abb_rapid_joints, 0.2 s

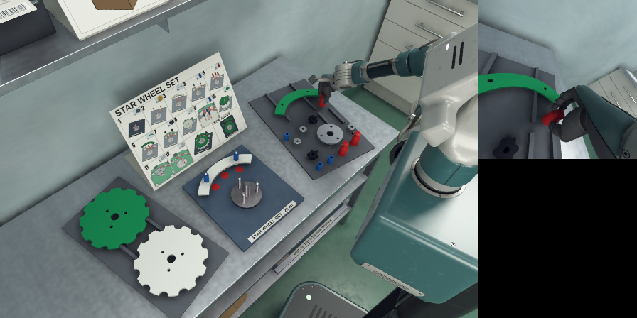R joints 14 83 -51 82 37 -39 89, 408 -618 832, 0 -1 -100, 57 -82 0, 20, tips 15 29 124, 24 65 125, 6 65 125, -9 40 58, -21 40 53. Torso joints 781. Base. Camera 147 420 1812, 31 -51 -80, -85 -53 1
MoveAbsJ [13.6,82.9,-51.4,81.9,36.9,-38.5,88.7], vmax, fine, tool0;
g_MoveTo 20.4;
Set_thumb [14.9,29.2,124.1];
Set_index [24.0,64.6,125.4];
Set_middle [6.4,64.6,125.0];
Set_ring [-9.5,40.3,58.4];
Set_little [-21.1,39.6,53.1];
Set_torso [781.2];
Set_base [0.0,0.0,0.0];

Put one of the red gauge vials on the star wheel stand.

MoveAbsJ [13.6,88.2,-51.0,89.1,38.7,-37.8,85.9], vmax, fine, tool0;
g_MoveTo 5.6;
Set_thumb [16.0,40.0,121.3];
Set_index [22.8,57.9,123.6];
Set_middle [6.2,60.3,123.8];
Set_ring [-9.6,40.9,57.3];
Set_little [-20.8,40.0,52.4];
Set_base [0.0,-0.1,0.0];
